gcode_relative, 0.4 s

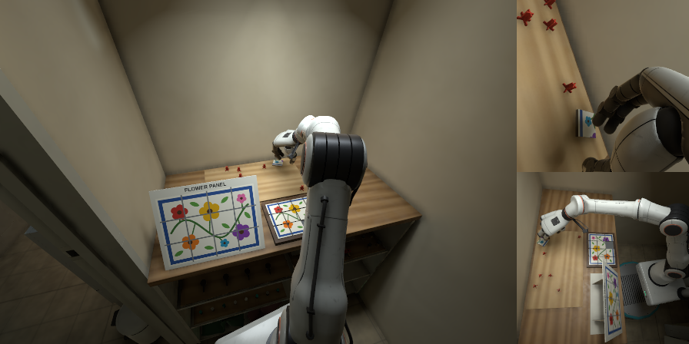R 734 -333 950, 20 -32 -93, 91 40 6, 48, tips 21 32 177, 34 101 178, 9 101 178, -14 57 94, -31 55 84. Base. Camera 21 122 1517, 72 -30 -62, -39 -92 0

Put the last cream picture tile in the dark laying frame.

G91 G1 X56.9 Y0.5 Z-17.0 A-2.8 B-1.9 C22.5 S47.7
